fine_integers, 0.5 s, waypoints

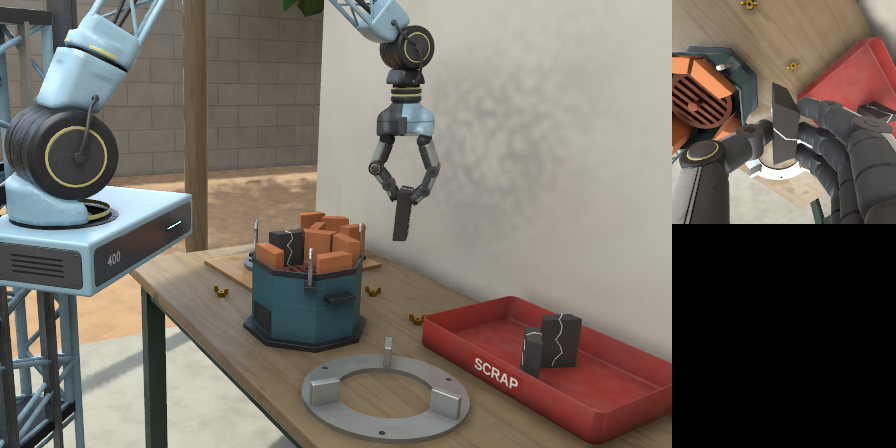R 558 394 302, 7 -1 -100, 100 0 7, 20, tips 0 -21 174, 30 22 177, 0 22 177, -30 22 177. Base. Camera 679 -915 576, -19 95 -26, 98 21 5
55774,39426,30220,21800,21857,619,2000,0,-2136,17419,3035,2164,17741,0,2194,17722,-3034,2194,17713,0,0,0

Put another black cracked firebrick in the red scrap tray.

74149,40704,21214,21774,21822,794,510,0,20,16524,3034,888,17320,0,896,17299,-3034,908,17290,0,1,-2
